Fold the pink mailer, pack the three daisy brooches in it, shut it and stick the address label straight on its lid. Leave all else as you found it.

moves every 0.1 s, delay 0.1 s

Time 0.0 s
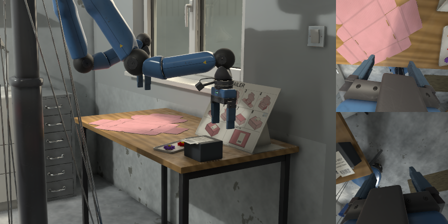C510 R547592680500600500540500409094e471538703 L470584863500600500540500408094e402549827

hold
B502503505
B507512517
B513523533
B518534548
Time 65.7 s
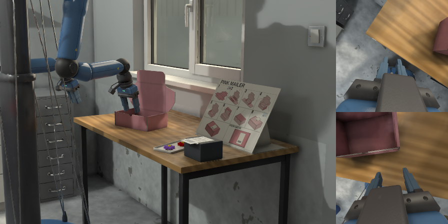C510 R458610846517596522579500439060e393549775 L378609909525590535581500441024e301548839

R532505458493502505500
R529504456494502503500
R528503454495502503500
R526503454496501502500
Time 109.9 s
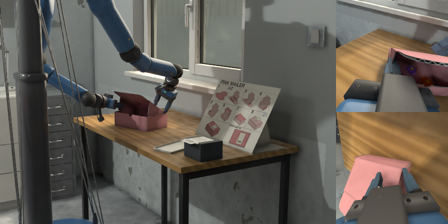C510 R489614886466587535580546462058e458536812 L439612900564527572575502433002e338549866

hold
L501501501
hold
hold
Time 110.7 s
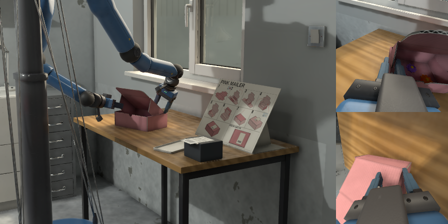C510 R489614886466587536580547462058e458536812 L435611896563528572575503433020e334548870

L474482499493499506480
L478475507489499509500
L487470509486499511500
L497467505486499512500
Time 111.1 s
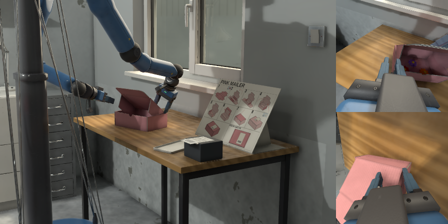C510 R489614886466587535580547462058e458536812 L424601896559544568575502434020e318541871

L505466501486500512500
L510466498486500512500
L514469493486500512500
L521475485486500513500
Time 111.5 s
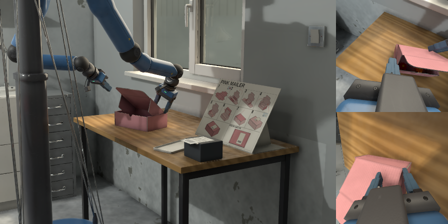C510 R489614886466587536580547462058e458536812 L426586895549567556576500434000e319542863

L528483477487500512500
L536493469489500510500
L540500464490499509500
L540503463491499508500
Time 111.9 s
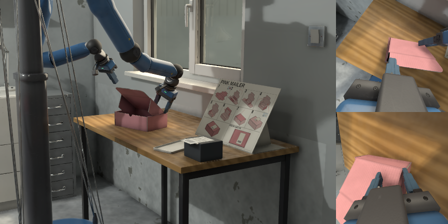C510 R489614886466587536580547462058e458536812 L438579884537582542575500434000e342550865

L535504467493500507500
L528503474494500505500
L520502483496500503500
R499511500 L510502493498500502500
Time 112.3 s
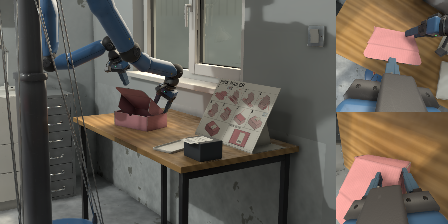C510 R489614886466587536580547462058e458536812 L451580870530589534576500435000e360552863

hold
hold
hold
hold
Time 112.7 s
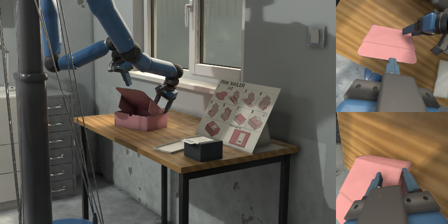C510 R489614886466587535580546461058e458536812 L452580869529590533576500434000e361552863

L503501502
L505502503
L505503503
hold
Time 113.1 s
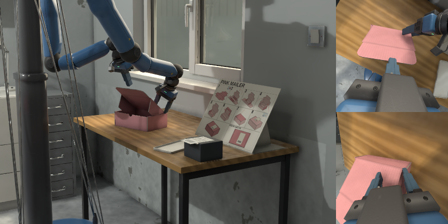C510 R489614886466587535580547462058e458536812 L452581869529590533576500434000e361552863

hold
L502503501
L499512498496500503500
L497524494493499506500
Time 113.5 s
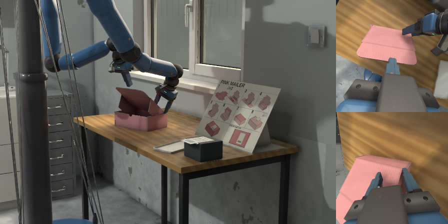C510 R489614886466587535580547462058e458536812 L452583869527591531576500434000e361552863

L495533491492499507500
L494537490492500507500
L496540492494500505500
L498539494497500502500
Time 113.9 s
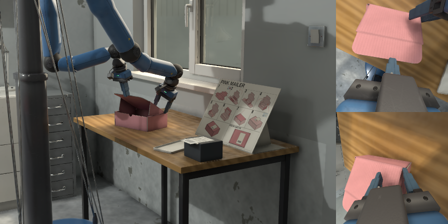C510 R489614886467587536580546462058e458536812 L448595864519596523576501435000e360552863

L499538496
L499538497
L499537497
L499536498
